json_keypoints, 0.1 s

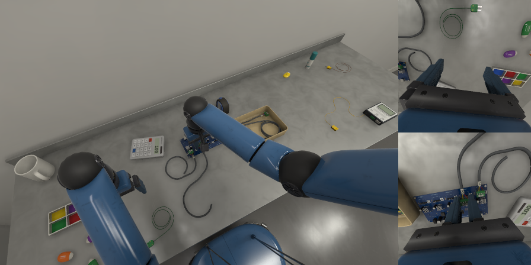R 556 -31 899, 0 0 -100, 0 100 0, 19. L 453 263 982, 0 0 -100, 0 100 0, 94. Base. Camera 233 92 1532, 50 -20 -84, -44 -90 -5
{"right": {"points": [556.0, -30.7, 1018.6, 556.0, -50.3, 898.6, 556.1, -10.8, 898.7]}, "left": {"points": [453.0, 262.8, 1101.6, 452.7, 319.7, 981.6, 452.8, 205.7, 981.7]}, "base": [0.0, 0.0, 0.000]}

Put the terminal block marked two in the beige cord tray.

{"right": {"points": [545.8, -35.2, 1067.1, 552.8, -42.8, 947.1, 553.1, -22.3, 947.5]}, "left": {"points": [450.3, 262.3, 1102.5, 450.3, 319.2, 982.5, 450.4, 205.2, 982.6]}, "base": [-0.2, 0.0, 0.000]}
